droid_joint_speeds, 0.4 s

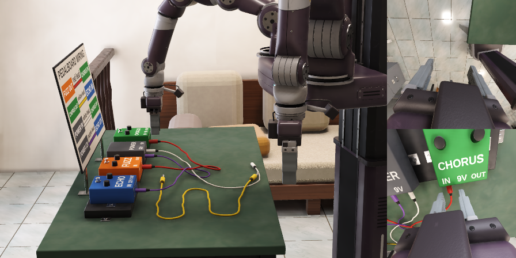R joints 36 62 13 84 0 20 -24, 415 -444 85, 1 -1 -100, -21 -98 1, 33. L joints 51 23 24 124 -3 9 -70, 235 408 215, -1 1 -100, -37 -93 0, 78. Torso joints 847. Base. Camera 686 1648 703, -18 -94 -28, -98 20 -3

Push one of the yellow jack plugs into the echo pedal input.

[0.17, -0.28, 0.04, 0.24, 0.01, 0.01, -0.18, 0.58, -0.87, 0.03, 0.44, 0.21, 0.00, -0.69, -0.18, 0.30, 0.000, -0.001, 0.000, -0.002]
